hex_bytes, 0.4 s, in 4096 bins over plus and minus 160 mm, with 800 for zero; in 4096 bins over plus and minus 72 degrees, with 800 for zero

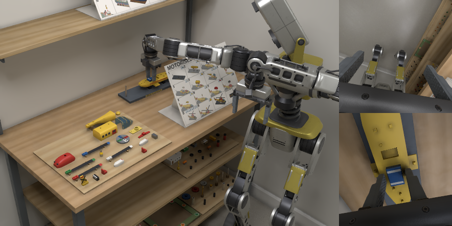R -76 1128 2113, 0 100 1, 66 0 -76, 36. L 304 878 1372, 0 100 0, -82 0 57, 110. Base. Camera 1200, 1 54 84, 100 -2 0

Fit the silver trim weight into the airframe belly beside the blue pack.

7718496CB801800772ACC800800800800800800000800800800
